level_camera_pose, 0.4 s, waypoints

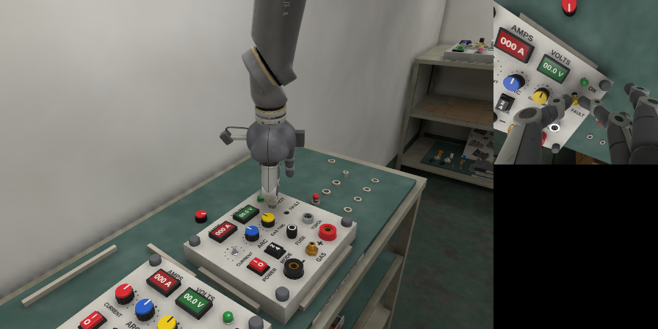R 38 409 620, 2 100 5, 18 -6 98, 10, tips 0 -19 175, 30 95 176, 0 14 178, -30 96 176. Base. Camera 501, -2 48 88, 100 5 0
R509602405502600505518494598010t500500500i500500500m500500500r500500500 B500500500

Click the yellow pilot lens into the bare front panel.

R509603405501600505518495598000t500508497m500489496
